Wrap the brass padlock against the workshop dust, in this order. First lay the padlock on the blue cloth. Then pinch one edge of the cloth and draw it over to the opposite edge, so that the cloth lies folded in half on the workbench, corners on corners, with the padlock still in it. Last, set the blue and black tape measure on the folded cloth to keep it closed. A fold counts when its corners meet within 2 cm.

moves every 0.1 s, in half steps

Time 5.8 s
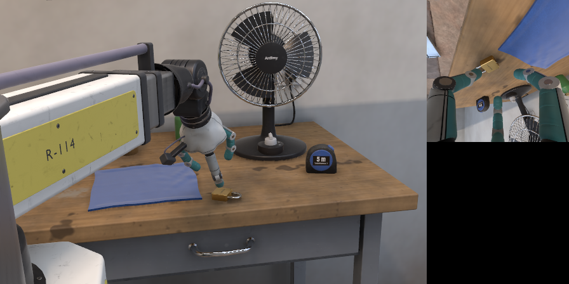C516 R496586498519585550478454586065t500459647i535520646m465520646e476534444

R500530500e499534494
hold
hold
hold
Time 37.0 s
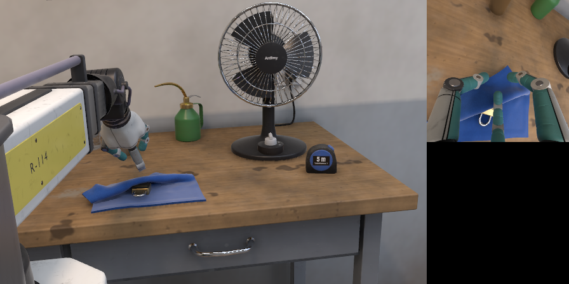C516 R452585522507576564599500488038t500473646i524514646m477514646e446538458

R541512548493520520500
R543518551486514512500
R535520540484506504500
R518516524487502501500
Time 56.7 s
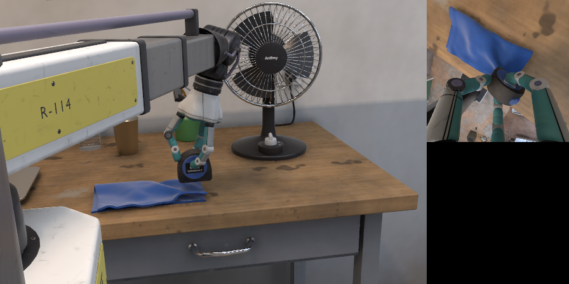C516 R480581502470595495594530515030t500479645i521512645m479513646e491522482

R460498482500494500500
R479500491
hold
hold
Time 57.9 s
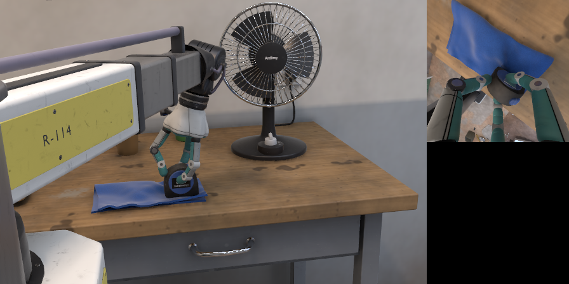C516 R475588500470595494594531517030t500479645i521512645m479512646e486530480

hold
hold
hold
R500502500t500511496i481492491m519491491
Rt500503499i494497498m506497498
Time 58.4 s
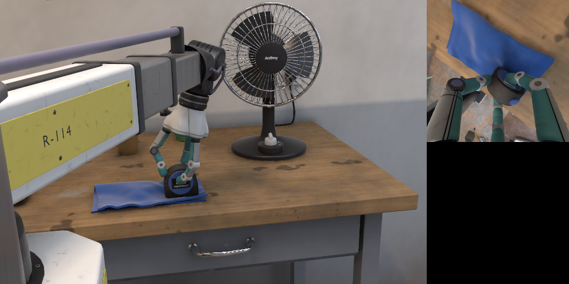C516 R475588500470595494594530517030t500479645i521512645m479512646e486530480

Rt500499500i501500500m500500501
Rm500501500
Ri500500499m500500499
Rt500499499i500500499m500500499
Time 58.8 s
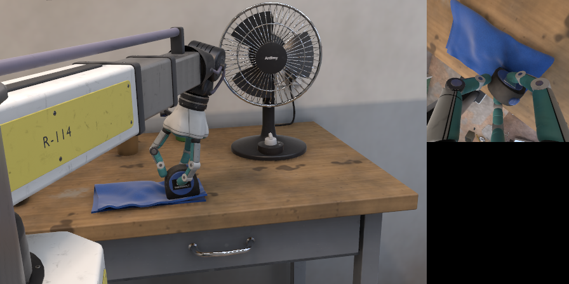C516 R475588500470595494594530517034t500478645i523513646m477513647e486530480

Rt500496500i502501500m498501500
Rt500490501i506504501m494504500
Rt500487502i511507501m490506500
Rt500486502i512507501m489506500
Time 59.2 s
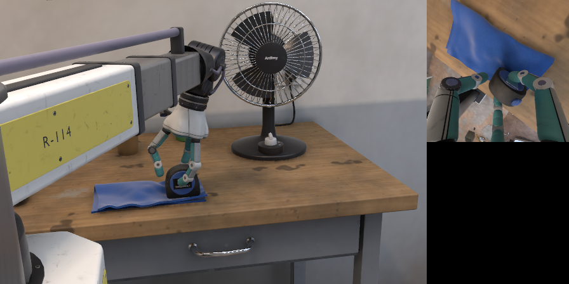C516 R475588500470595494594530517047t500469646i528516646m472516646e485530480

Rt500486501i511506500m489506500
Rt500487500i510506500m490506500
Rt500488500i510506500m489506500
Rt500491500
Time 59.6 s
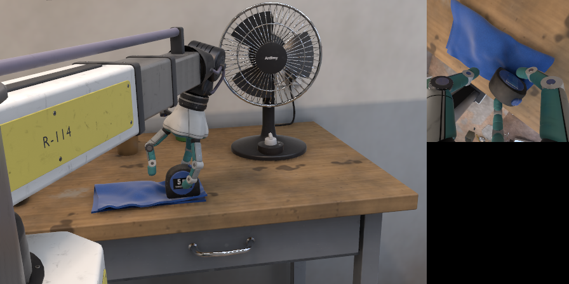C516 R475588500470595494594530517078t500453646i541524647m460523646e485530480

hold
hold
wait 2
R500498500
R500490500e503492501
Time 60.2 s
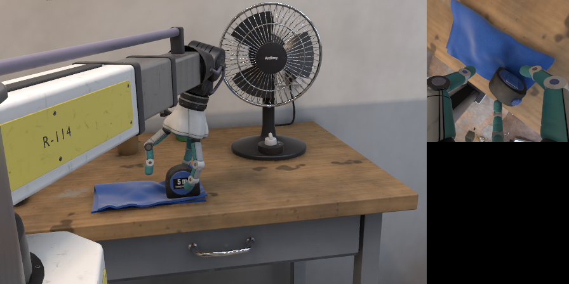C516 R475588500470595494594530517088t500448647i545526647m455526646e485530480

R500478500e503480501
R500464500e503466501
R500452500e504458500
R500442500e508456502
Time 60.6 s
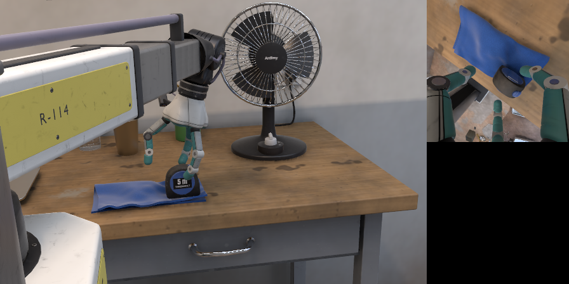C516 R475581500470595494594531517088t500448647i545526647m455526646e486523480

R500444500500500500500e507456500
R500444500e504456500
R500444500e503456501
R500444500e503456501
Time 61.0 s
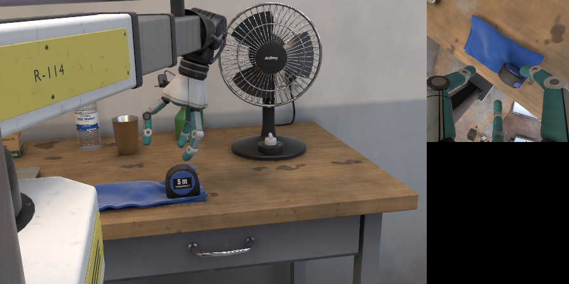C516 R475572500468595494593532517088t500448647i545526647m455526646e486513480

R500446500e502456499
R500444500e502456499
R500446500e502456499
R500450500e499456498
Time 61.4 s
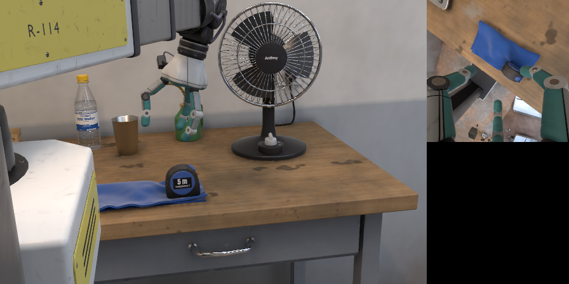C516 R475561500468595494593532517088t500448647i545526647m455526646e486503480

R500460500e495460499
R500478500e497476499
hold
hold
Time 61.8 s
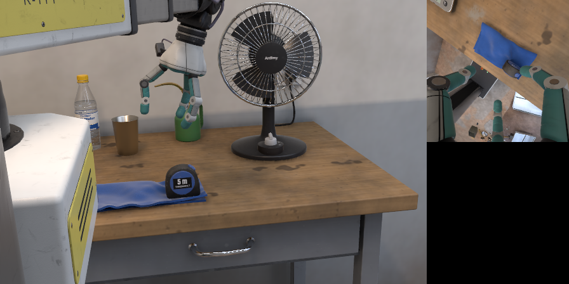C516 R475556500470595495594531517088t500448647i545526647m455526646e486497480

hold
hold
hold
hold
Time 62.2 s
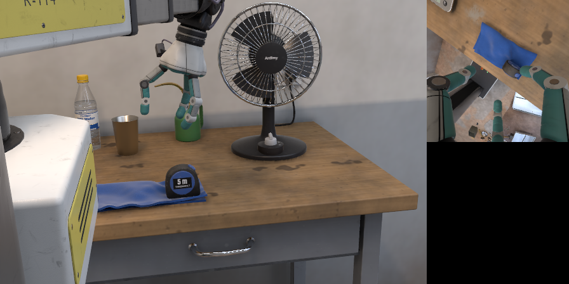C516 R475556500470595494594531517088t500448647i545526647m455526646e486497480

hold
hold
hold
hold
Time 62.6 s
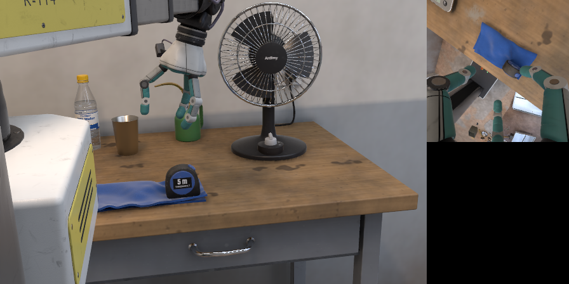C516 R475556500470595494594531517088t500448647i545526647m455526646e486497480

done
